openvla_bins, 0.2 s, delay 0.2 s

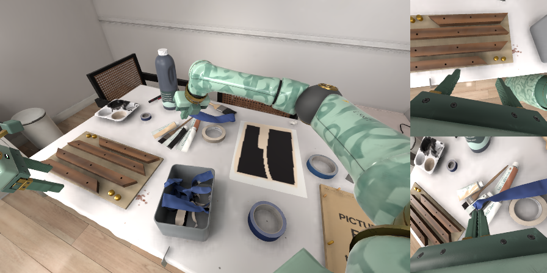R -79 -80 632, -37 41 83, 88 -14 45, 1. L -409 109 440, 27 45 85, 76 45 -47, 80. Base. Head -29 44. Camera 1271, 0 -72 -69

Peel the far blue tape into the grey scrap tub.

149 101 114 140 129 127 0 128 128 128 128 128 128 187 128 128 128 128 128
